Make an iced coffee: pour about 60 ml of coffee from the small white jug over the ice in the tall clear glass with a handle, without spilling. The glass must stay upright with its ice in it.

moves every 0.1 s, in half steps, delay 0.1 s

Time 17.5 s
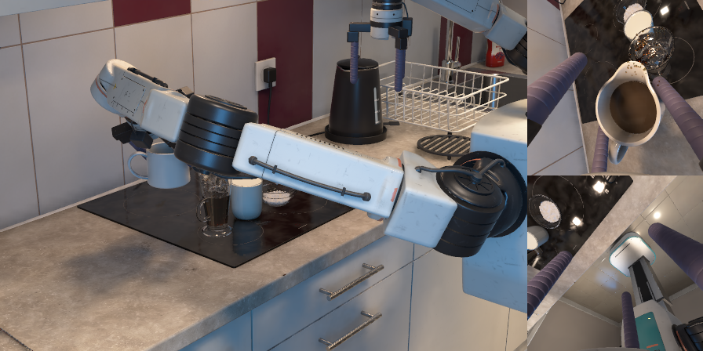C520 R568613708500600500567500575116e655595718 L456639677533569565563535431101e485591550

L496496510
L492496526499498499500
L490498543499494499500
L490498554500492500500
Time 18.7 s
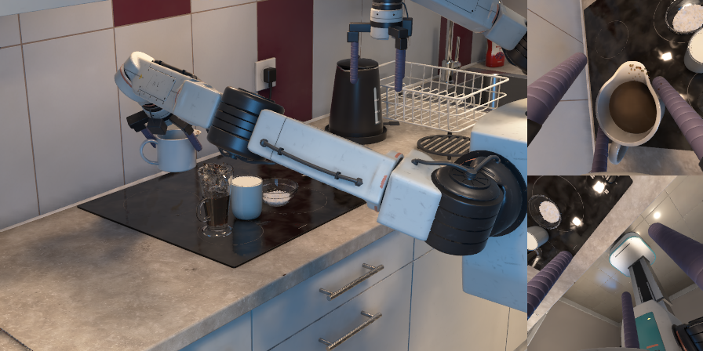C520 R568613709500600500567500575116e655595718 L458643717522569569574534442101e498599591

L547532564501488501500
L551536559501488501500
L554540554500488500500
L552542552500488500500
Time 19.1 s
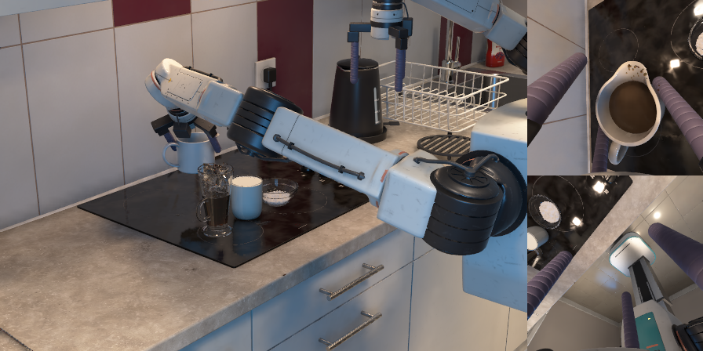C520 R569613709500600500567500575116e655595718 L466650731516569570578534448101e504602599

L549544547500490500500
L542544540501492501500
L533542529501494501500
L525538518500494500500
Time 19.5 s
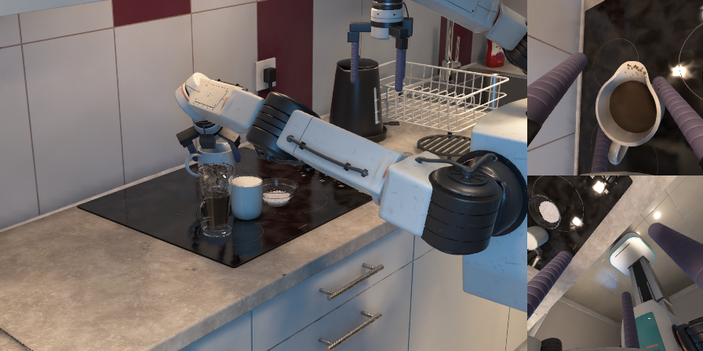C520 R569613709500600500567500575116e655595718 L477661743511569571582534454101e512608608

L517530508
L510522501
L505512494
L503506491500500500515
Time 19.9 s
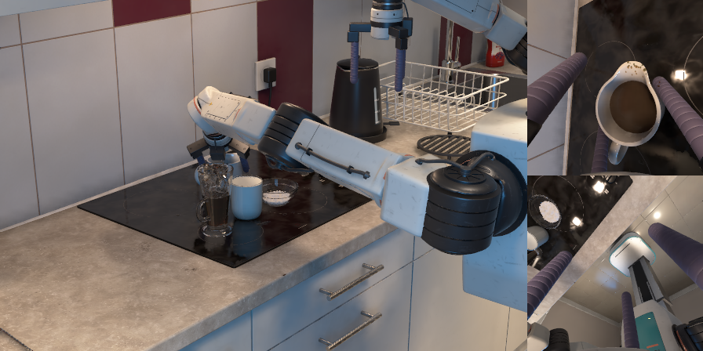C520 R568613709500600500567500575116e655595718 L480669747510569572583534456101e516614612

hold
L504500490
hold
hold
